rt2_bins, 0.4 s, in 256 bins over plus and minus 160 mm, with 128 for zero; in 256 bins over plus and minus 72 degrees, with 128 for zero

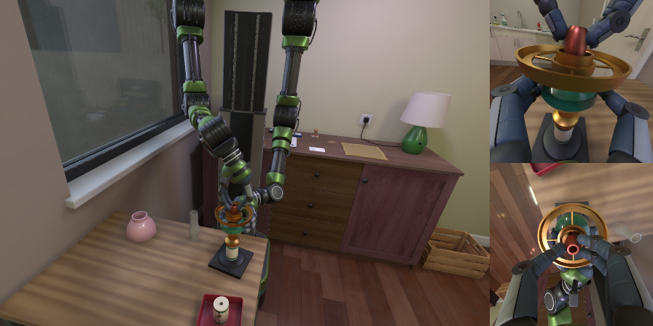R 553 83 994, 2 0 -100, -21 -98 0, 17, tips 0 -17 145, 12 17 147, -12 17 146. L 549 80 922, 97 -22 -4, -22 -97 4, 67, tips 0 42 145, 12 -39 146, -12 -44 146. Base. Camera 1175 179 1420, -91 -11 -41, -14 99 6

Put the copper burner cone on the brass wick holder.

0 128 128 123 128 128 128 251 128 128 128 128 128 128 128 128 128 128 128 128 128 128 128 149 128 128 128 128 128 128 128 128 128 128 128 128
